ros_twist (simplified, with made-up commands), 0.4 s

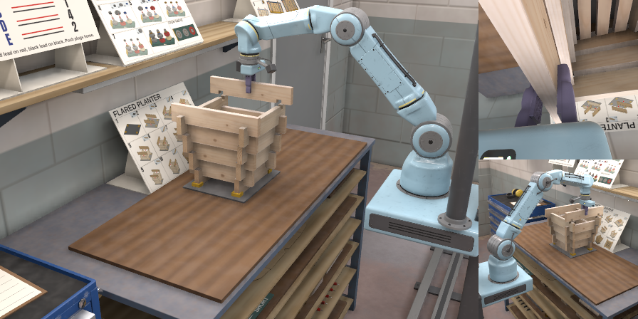R 652 53 306, 0 0 -100, 0 100 0, 16. Base. Camera -175 1625 795, 44 -81 -39, -88 -48 0

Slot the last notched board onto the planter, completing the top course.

twist: {linear: {x: 0.000, y: 0.000, z: -0.019}, angular: {x: 0.00, y: 0.00, z: 0.00}}
gripper: {position: 0.000}
cmd_vel: {linear: {x: 0.000, y: 0.000}, angular: {z: 0.000}}
